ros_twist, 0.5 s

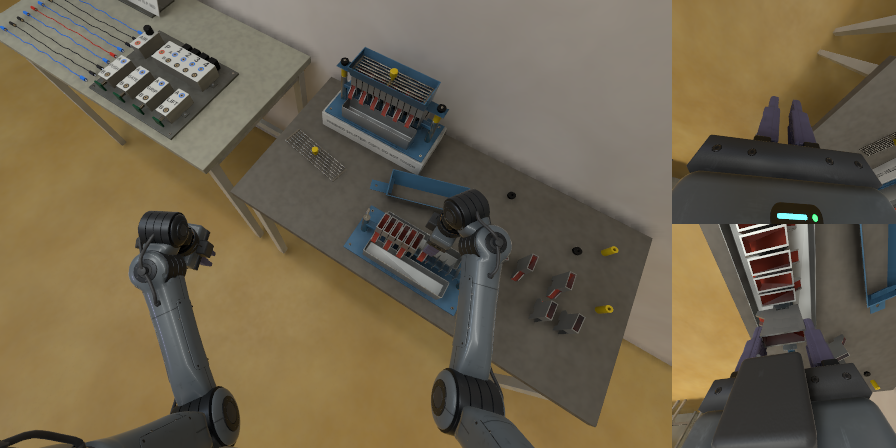R 502 -209 199, 0 -1 -100, 91 -41 0, 54. L 361 370 206, 0 0 -100, 100 0 0, 17. Base. Camera 215 9 966, 36 6 -93, 16 -99 0

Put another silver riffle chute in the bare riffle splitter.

right_twist: {linear: {x: -0.002, y: 0.016, z: -0.027}, angular: {x: 0.00, y: 0.00, z: 0.00}}
right_gripper: {position: 0.049}
left_twist: {linear: {x: 0.000, y: 0.000, z: 0.000}, angular: {x: 0.00, y: 0.00, z: 0.00}}
left_gripper: {position: 0.017}
cmd_vel: {linear: {x: 0.000, y: 0.000}, angular: {z: 0.000}}
